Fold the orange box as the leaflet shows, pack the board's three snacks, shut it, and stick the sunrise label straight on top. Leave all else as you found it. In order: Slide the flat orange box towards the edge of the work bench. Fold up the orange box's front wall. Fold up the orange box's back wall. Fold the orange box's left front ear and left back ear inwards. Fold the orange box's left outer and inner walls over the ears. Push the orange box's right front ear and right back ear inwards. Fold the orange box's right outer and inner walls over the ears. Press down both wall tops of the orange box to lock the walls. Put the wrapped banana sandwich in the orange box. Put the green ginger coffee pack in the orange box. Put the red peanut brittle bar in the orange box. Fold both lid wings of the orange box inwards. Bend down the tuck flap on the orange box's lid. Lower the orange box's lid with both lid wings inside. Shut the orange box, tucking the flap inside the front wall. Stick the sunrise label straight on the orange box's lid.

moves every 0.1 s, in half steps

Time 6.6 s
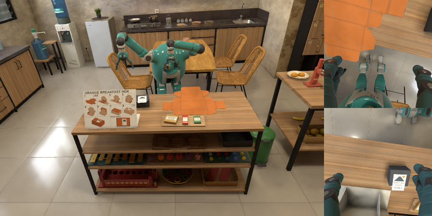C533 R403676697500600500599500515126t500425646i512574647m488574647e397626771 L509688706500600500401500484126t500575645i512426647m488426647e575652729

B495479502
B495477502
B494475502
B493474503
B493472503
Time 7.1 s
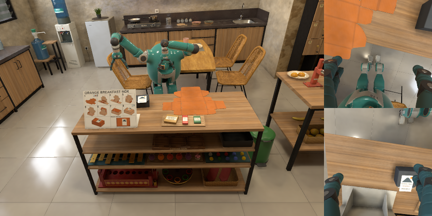C533 R391676697500600500599500516126t500425646i512574647m488574647e384626772 L496688707500600500401500484126t500575645i512426647m488426647e563652731

B493471503
B493470503
B493468503
B493467503
B492466503
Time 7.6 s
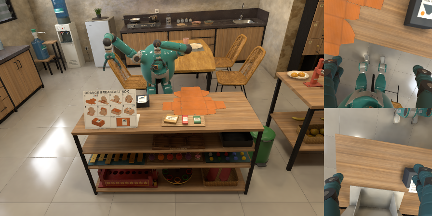C533 R373676697500600500599500517126t500425646i512574647m488574647e367626772 L478688709500600500402500482126t500575645i512426647m488426647e546652733

B491465503
B491463504
R500500500 B491463504
B491462504
B491462503
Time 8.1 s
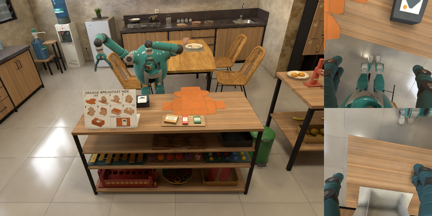C533 R354676697500600500598500518126t500425646i512574647m488574647e347626771 L459688710500600500402500481126t500575645i512426647m488426647e527652735

B491461504
B491460504
B491460504
B491460504
B491460504
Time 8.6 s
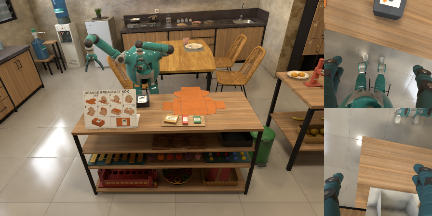C533 R333676697500600500598500520126t500425646i512574647m488574647e325626771 L438688711500600500402500479126t500575645i512426647m488426647e506652737

B490460504
B490460504
B491460504
B491460503
B491461503
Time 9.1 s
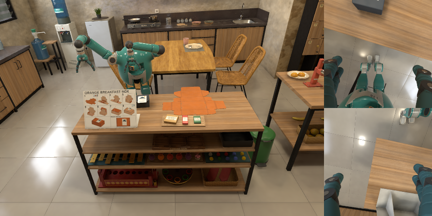C533 R312676696500600500598500521126t500425646i512574647m488574647e303626770 L417688712500600500402500478126t500575645i512426647m488426647e484652739

B491461504
B491462504
B491463504
B491463504
B491464503
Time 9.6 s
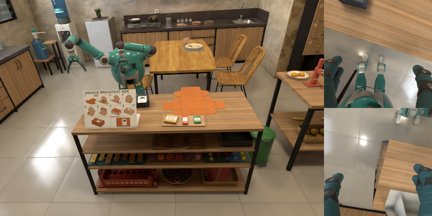C533 R293676695500600500597500523126t500425646i512574647m488574647e283626769 L397688713500600500403500477126t500575645i512426647m488426647e464652740

B492465503
B492466503
B493468503
B493469503
B493470503
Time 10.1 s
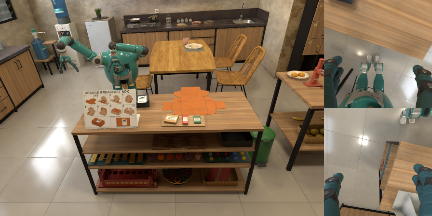C533 R275676694500600500597500524126t500425646i512574647m488574647e264626768 L380688713500600500403500476126t500575645i512426647m488426647e446652741

B493471503
B493473503
B494474503
B495476502
B495478502
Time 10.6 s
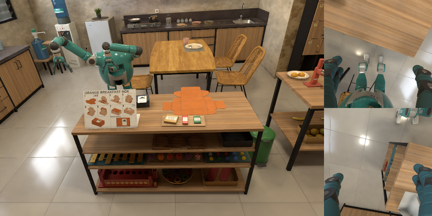C533 R262676693500600500597500525126t500425646i512574647m488574647e250626766 L366688713500600500403500475126t500575645i512426647m488426647e432652742

B495480502
B495481502
B496483502
B497485501
B497487501
